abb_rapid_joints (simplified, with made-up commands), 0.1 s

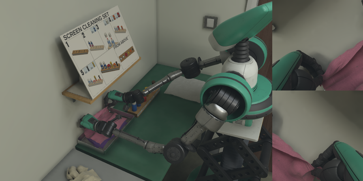R joints 72 -10 -94 43 -7 -46 96, 691 140 95, 58 8 -81, 80 10 59, 0, tips 15 40 125, 24 47 125, 6 47 126, -10 43 56, -22 41 51. L joints 30 27 -7 72 53 -25 -26, 695 328 87, 58 -9 -81, -80 12 -59, 0, tips 16 -46 122, 24 -57 125, 6 -55 123, -10 -43 56, -22 -42 51. Torso joints 281. Base. Camera -90 1070 1029, 43 -70 -57, -87 -49 -5
T_ROB_R: MoveAbsJ [72.3,-9.7,-93.9,42.8,-7.1,-45.8,96.4], v10, fine, tool0;
T_ROB_R: g_MoveTo 0.0;
T_ROB_R: Set_thumb [14.9,39.6,125.2];
T_ROB_R: Set_index [24.1,46.8,124.6];
T_ROB_R: Set_middle [5.5,46.9,125.6];
T_ROB_R: Set_ring [-9.9,43.1,55.7];
T_ROB_R: Set_little [-21.7,41.3,50.8];
T_ROB_L: MoveAbsJ [30.1,26.9,-7.4,71.9,52.5,-25.1,-25.7], v10, fine, tool0;
T_ROB_L: g_MoveTo 0.0;
T_ROB_L: Set_thumb [16.1,-45.5,121.6];
T_ROB_L: Set_index [24.1,-56.6,124.8];
T_ROB_L: Set_middle [5.7,-54.7,123.4];
T_ROB_L: Set_ring [-10.3,-43.2,56.0];
T_ROB_L: Set_little [-22.0,-42.1,50.6];
Set_torso [281.4];
Set_base [0.0,0.0,0.0];

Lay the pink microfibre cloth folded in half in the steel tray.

T_ROB_R: MoveAbsJ [71.9,-9.5,-93.8,43.5,-6.2,-46.3,95.4], v50, fine, tool0;
T_ROB_R: Set_thumb [17.9,64.5,114.8];
T_ROB_R: Set_index [20.1,37.2,120.5];
T_ROB_R: Set_middle [4.3,37.5,119.4];
T_ROB_R: Set_ring [-10.3,42.7,55.9];
T_ROB_R: Set_little [-20.9,40.5,51.5];
T_ROB_L: MoveAbsJ [29.4,27.0,-7.4,72.1,52.6,-25.1,-25.6], v50, fine, tool0;
T_ROB_L: Set_thumb [17.2,-58.1,116.0];
T_ROB_L: Set_index [21.4,-47.9,121.8];
T_ROB_L: Set_middle [5.5,-48.8,120.5];
T_ROB_L: Set_ring [-10.6,-42.7,55.8];
T_ROB_L: Set_little [-21.3,-41.3,51.3];
Set_base [0.1,0.0,0.0];
